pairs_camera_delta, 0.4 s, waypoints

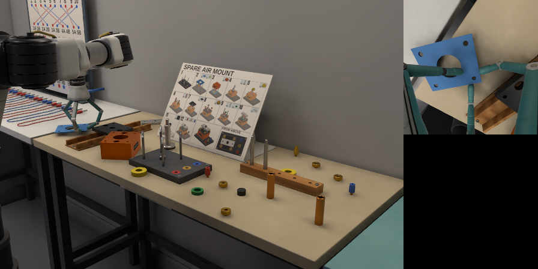R -472 2 1762, 1 95 31, 84 16 -52, 39, tips 0 -24 166, 23 13 167, -22 14 167. Base. Camera 532, -1 -95 -31

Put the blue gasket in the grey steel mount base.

position x=+33 y=-30 z=-49 rotation rx=-0.1 ry=+7.2 rz=+2.3 grip=-15 thumb thumb_x=+0 thumb_y=+10 thumb_z=-5 index index_x=-14 index_y=-8 index_z=-7 middle middle_x=+12 middle_y=-9 middle_z=-6 | base forward=+0 left=+0 turn_left=+0.0
